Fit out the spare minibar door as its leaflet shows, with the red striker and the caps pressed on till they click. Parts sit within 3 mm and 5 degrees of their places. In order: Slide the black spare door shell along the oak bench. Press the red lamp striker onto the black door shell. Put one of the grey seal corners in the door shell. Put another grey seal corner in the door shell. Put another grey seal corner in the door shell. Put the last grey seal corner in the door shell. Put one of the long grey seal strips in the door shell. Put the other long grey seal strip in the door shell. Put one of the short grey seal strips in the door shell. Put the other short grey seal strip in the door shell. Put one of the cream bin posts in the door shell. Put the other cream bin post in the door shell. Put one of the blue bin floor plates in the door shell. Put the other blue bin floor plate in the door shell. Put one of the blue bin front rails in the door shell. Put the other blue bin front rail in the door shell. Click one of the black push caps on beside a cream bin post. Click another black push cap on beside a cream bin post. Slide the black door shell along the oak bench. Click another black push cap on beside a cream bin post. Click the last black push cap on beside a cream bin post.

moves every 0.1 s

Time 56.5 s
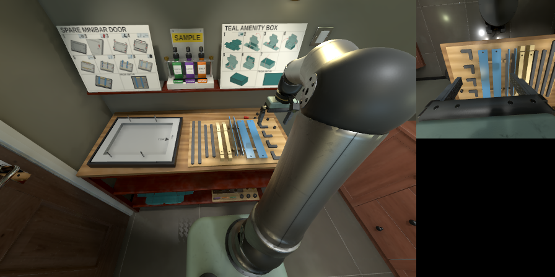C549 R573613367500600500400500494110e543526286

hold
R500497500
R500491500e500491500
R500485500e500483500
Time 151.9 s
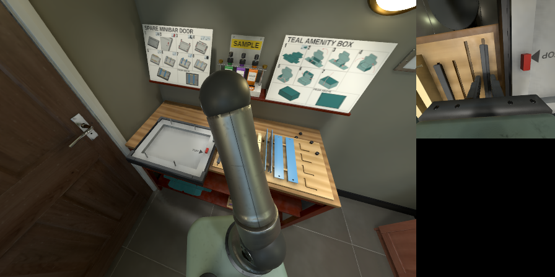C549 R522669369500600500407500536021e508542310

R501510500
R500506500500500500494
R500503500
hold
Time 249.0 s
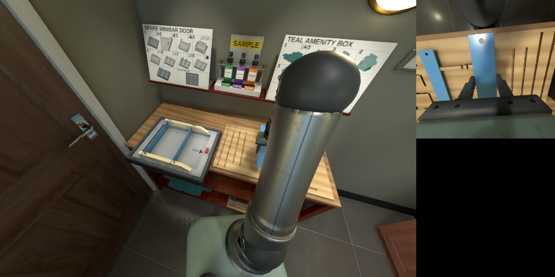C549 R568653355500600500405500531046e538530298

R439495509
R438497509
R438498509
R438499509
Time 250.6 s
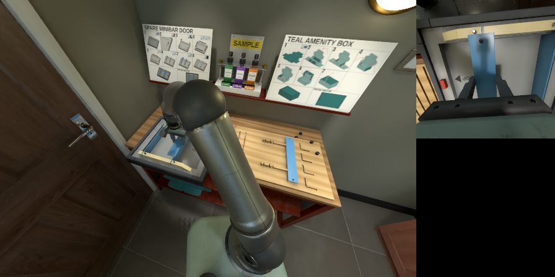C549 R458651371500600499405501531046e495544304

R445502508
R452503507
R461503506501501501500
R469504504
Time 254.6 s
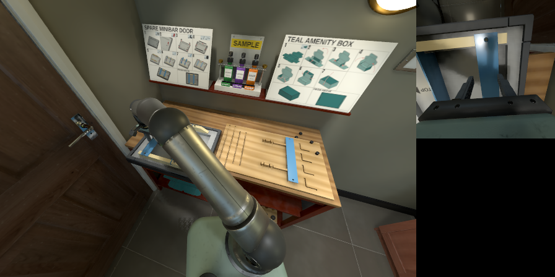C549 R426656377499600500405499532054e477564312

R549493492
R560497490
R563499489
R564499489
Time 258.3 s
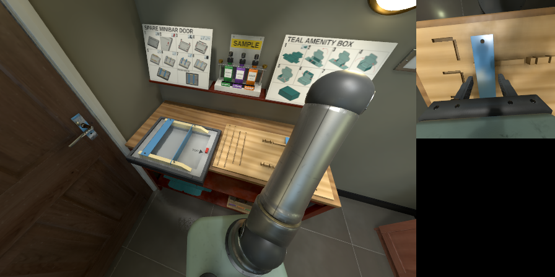C549 R615668345499600500405499531057e564542310

R499516500
R499511500
R500507500500500499495
R501503500
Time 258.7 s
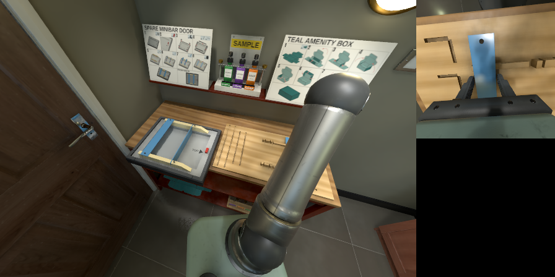C549 R614673345500600500405500531052e566545313

hold
hold
R500500500500500500460
R500500500500500500460
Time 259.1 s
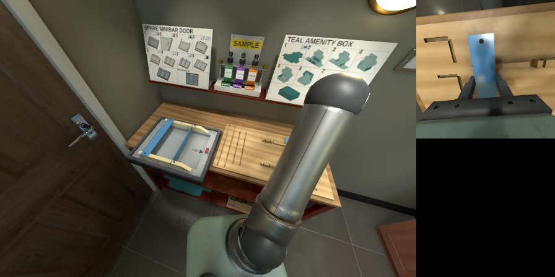C549 R615673345500600500405500531046e566545313

R500500500500500500490
R500500500500500500490
R500500500500500500490
hold
R500499500
R500493500
R499487500
R495480501
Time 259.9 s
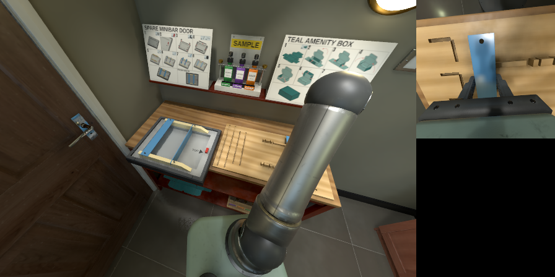C549 R614669345500600500405500531046e565543312

R488475502
R472474503
R456476505
R445482506
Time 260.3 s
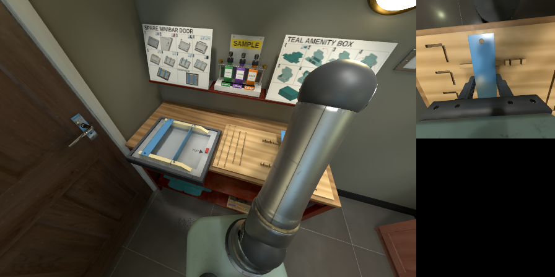C549 R602659346501600500405500531046e554536305

R441488506
R439492507
R438494507
R438496507
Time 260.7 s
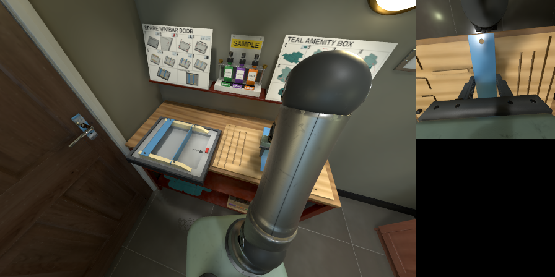C549 R572655350501600500405501531046e542530297

R439497507500500501500
R439499507
R438500507
R438499507
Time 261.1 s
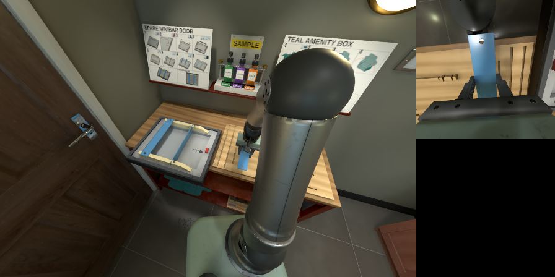C549 R544654353500600500405500531046e533529293

R438500507
R439500507
R439500507
R438500507
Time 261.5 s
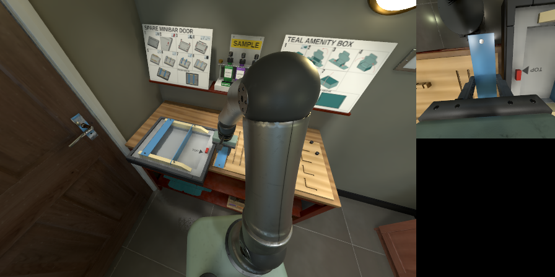C549 R517654356500600500405500531046e524530294

R438500507
R439500507
R440499507
R445500506
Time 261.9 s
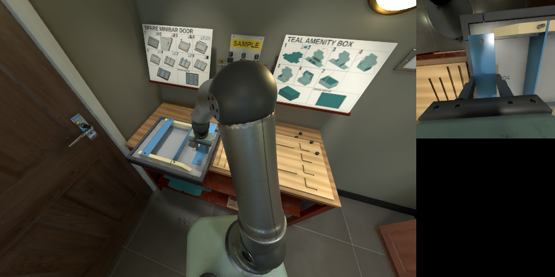C549 R490654359500600500405500531046e513533296

R452500505e476510504
R461500504
R469500504
R478500503
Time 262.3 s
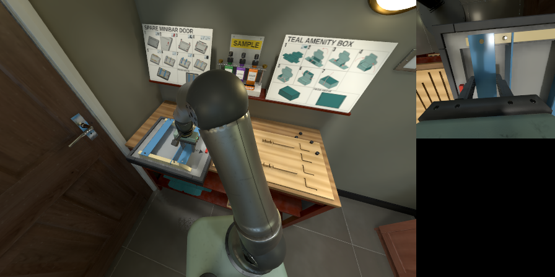C549 R473654361500600500405500531046e504537298

R486500501
R493499500
hold
R500500501500501500500
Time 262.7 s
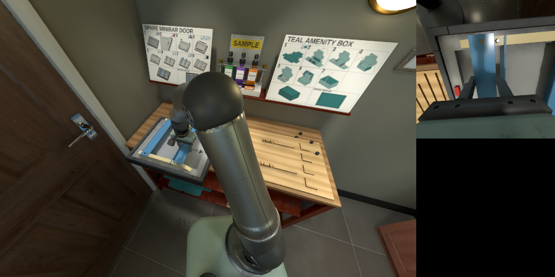C549 R471654361500600500405500531046e502538299

hold
R501500500500500500500
hold
hold
hold
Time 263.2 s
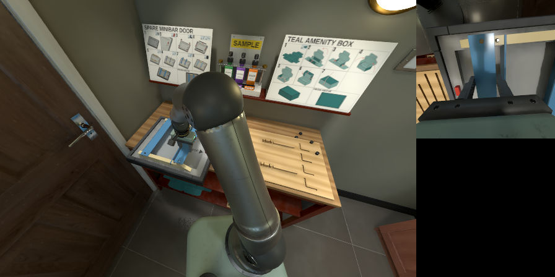C549 R471654361500600500405500531046e502538299

R494500502
R489501504
R486503505
R485504505
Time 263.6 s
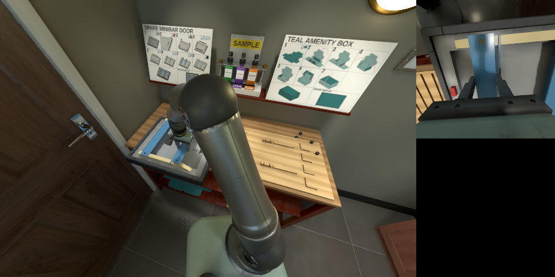C549 R467655363500600500405500531046e500539300

R489504503
R494504502
R497503501
R499502500
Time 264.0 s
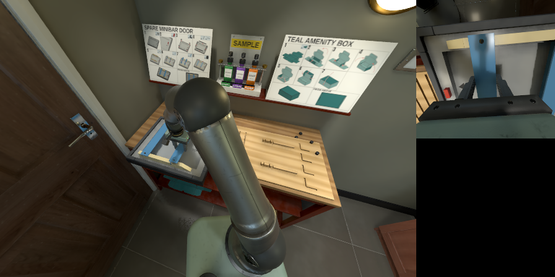C549 R463657364500600500405500531046e498541302

R500502500
R500503500
R500504500
R500504500
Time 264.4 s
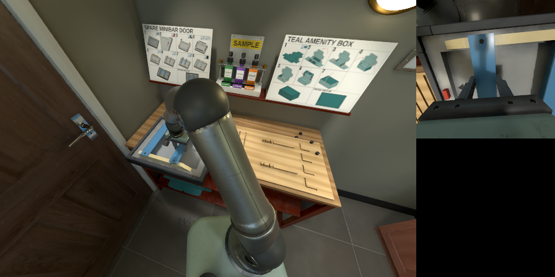C549 R463658364500600500405500531046e497542302

R501503500
hold
hold
R500503500
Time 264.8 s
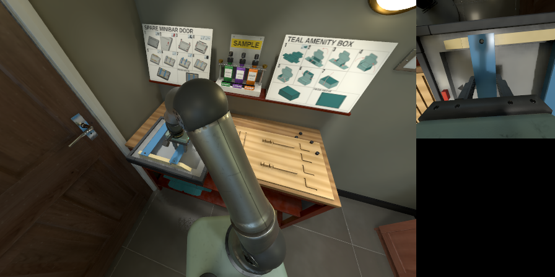C549 R463659364500600500405500531046e497542302

R500505500
R500505500
R500504500500500500510
R500502500500500500508
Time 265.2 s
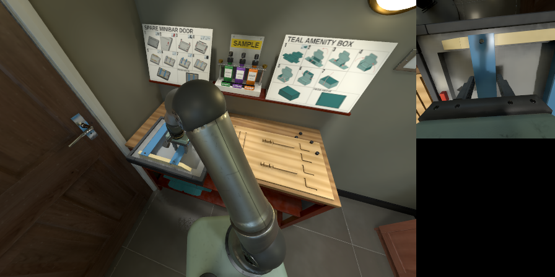C549 R463661364500600500405500531051e496543303

hold
hold
R501499500
R504490500
R510482501
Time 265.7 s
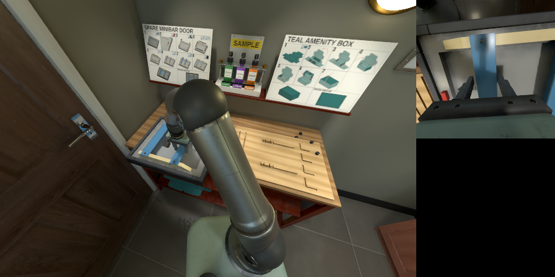C549 R464660364500600500405500531054e497542303

R528485503501500500500
R546493506502500499500
R557497508503500499500
R562499508503500499500
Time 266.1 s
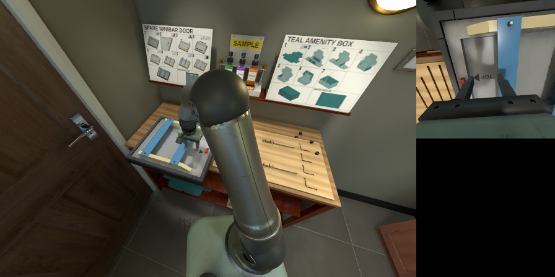C549 R482655366501600503405500531054e506537300

R564500508504500499500
R563500509504500498500
R562500509504500498500
R562500509504499498480
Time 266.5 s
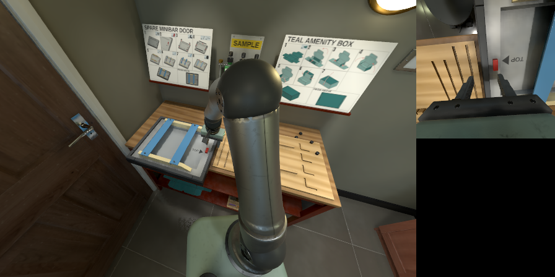C549 R510655370502600509405500531054e517533300

R563500508504500498500
R563500508504500498500
R563500508504500499500
R563500509504500499500
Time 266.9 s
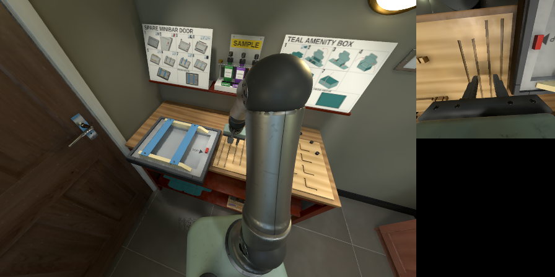C549 R535655373504599514405500531034e528532301

R563499509505500498500
R563499508505500498500
R563500508504500498500
R563500509504500498500
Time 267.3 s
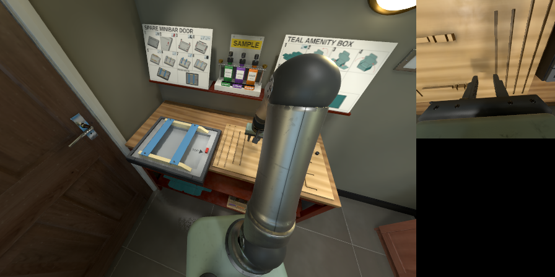C549 R567655377507597522405500530034e540534304

R563500509505500498500
R563499509505500498500
R562500508505500498500
R563500508505500499500
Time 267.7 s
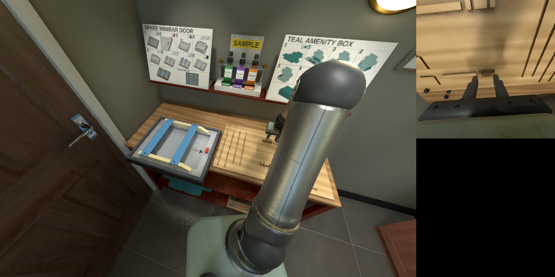C549 R595655381509595529405500530034e555537307

R563499508504500499500
R563499508504500498500
R562500509505500498500e534517506
R563501508504500499500
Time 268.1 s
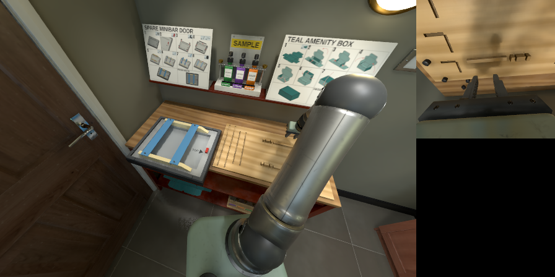C549 R623654385511593535405500530034e571544310

R563503508504500499500
R561504507504500499500
R556506506503500499500
R549508506503500499500
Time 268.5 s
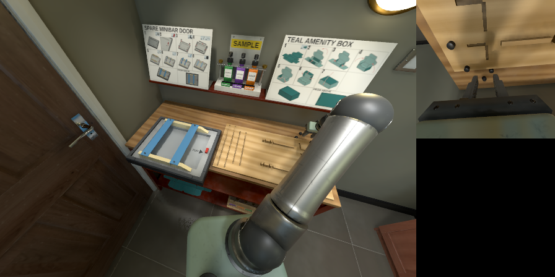C549 R650656388512591539404499530034e587556312

R539510505503500499500
R529512504
R517512504501500499500
R509510503
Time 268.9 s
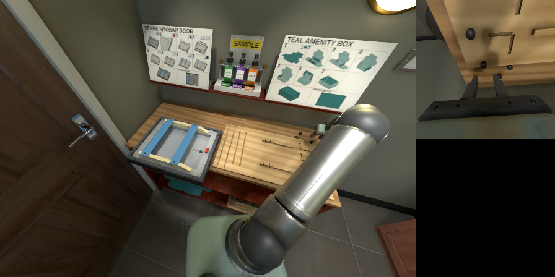C549 R664662390512590541404500529034e596566313

R503505501
hold
R500500500
hold
hold
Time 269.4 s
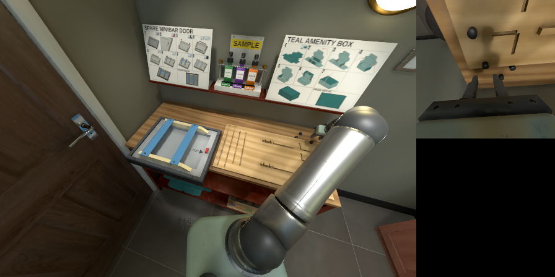C549 R665663390513590542404500529034e597567313

R499509500
R499518501
R500521501
R500517500
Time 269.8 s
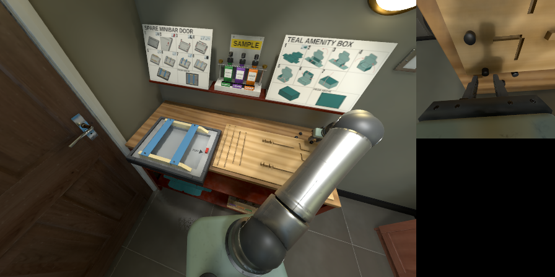C549 R665670390513590541404500529034e598571314

R500512499
R500508500500500500489
hold
R499501500
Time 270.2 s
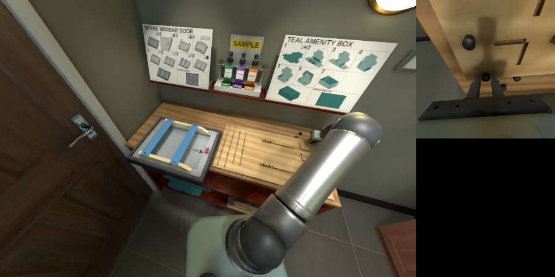C549 R665673390513590542404500530023e599572315

R499500500
R500500500500500500477
hold
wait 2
R500499500
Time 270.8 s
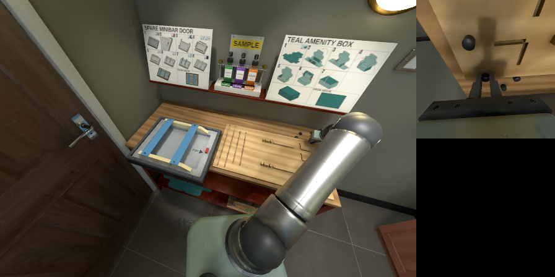C549 R664673390513590542404500529017e599572315

R500493500
R499487500
R496480499
R490474499
